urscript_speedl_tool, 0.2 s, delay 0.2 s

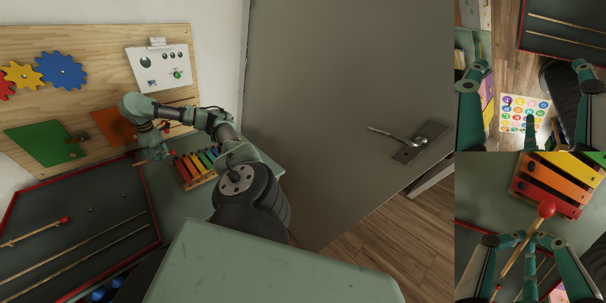R -289 454 470, 4 100 2, 47 0 -88, 3, tips 0 -17 145, 5 3 145, -6 3 145. L -563 300 -52, 0 100 0, 27 0 96, 142, tips 0 82 147, 71 -41 147, -71 -41 147. Base. Head -75 41. Camera 591, 0 66 75, 100 0 0

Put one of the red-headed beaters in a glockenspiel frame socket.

speedl(in_tool([0.199, -0.037, 0.017, -0.03, 0.71, 0.07]), a=5) # right
rq_move(246) # right
set_thumb([0.000, 0.000, 0.000]) # right
set_index([0.000, 0.000, 0.000]) # right
set_middle([0.000, 0.000, 0.000]) # right
speedl(in_tool([0.001, -0.002, 0.001, 0.00, 0.00, 0.00]), a=5) # left
rq_move(0) # left
set_thumb([0.000, 0.000, 0.000]) # left
set_index([0.000, 0.000, 0.000]) # left
set_middle([0.000, 0.000, 0.000]) # left
set_base([0.000, 0.000, 0.00])
set_head([0.00, 0.00])
